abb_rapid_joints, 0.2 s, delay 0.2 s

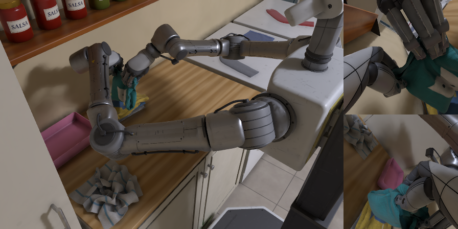R joints 68 19 -53 100 53 -64 -11, 654 163 223, 43 9 -90, 2 99 11, 3, tips 18 45 133, 20 64 135, 7 63 135, -11 58 132. L joints 58 48 -34 85 101 -61 -61, 762 162 223, 37 -28 -89, 2 96 -29, 0, tips 18 -48 132, 20 -65 136, 7 -63 135, -11 -56 132. Torso joints 768. Base. Camera -123 761 915, 51 -54 -67, -73 -68 0
T_ROB_R: MoveAbsJ [67.7,19.4,-53.3,99.9,52.9,-63.6,-10.8], vmax, fine, tool0;
T_ROB_R: g_MoveTo 3.0;
T_ROB_R: Set_thumb [17.7,44.6,132.8];
T_ROB_R: Set_index [19.6,64.3,135.4];
T_ROB_R: Set_middle [6.6,63.2,135.4];
T_ROB_R: Set_ring [-11.2,58.4,131.6];
T_ROB_L: MoveAbsJ [57.7,47.7,-34.2,85.4,101.4,-61.3,-60.6], vmax, fine, tool0;
T_ROB_L: g_MoveTo 0.3;
T_ROB_L: Set_thumb [18.2,-47.6,132.0];
T_ROB_L: Set_index [20.1,-65.5,135.8];
T_ROB_L: Set_middle [6.9,-62.7,135.3];
T_ROB_L: Set_ring [-11.1,-56.5,131.5];
Set_torso [768.0];
Set_base [0.0,0.0,0.0];

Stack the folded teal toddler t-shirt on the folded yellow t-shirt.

T_ROB_R: MoveAbsJ [68.9,17.0,-53.6,94.8,52.3,-61.2,-12.4], vmax, fine, tool0;
T_ROB_R: g_MoveTo 0.0;
T_ROB_R: Set_thumb [21.7,77.6,115.6];
T_ROB_R: Set_index [21.4,41.9,125.9];
T_ROB_R: Set_middle [6.1,51.4,129.7];
T_ROB_R: Set_ring [-11.1,58.2,131.7];
T_ROB_L: MoveAbsJ [58.8,46.5,-33.3,79.7,102.6,-62.9,-65.0], vmax, fine, tool0;
T_ROB_L: g_MoveTo 0.0;
T_ROB_L: Set_thumb [22.1,-77.8,115.9];
T_ROB_L: Set_index [21.2,-40.1,125.1];
T_ROB_L: Set_middle [6.2,-51.5,130.1];
T_ROB_L: Set_ring [-11.1,-56.4,131.5];
Set_base [0.0,-0.1,0.0];
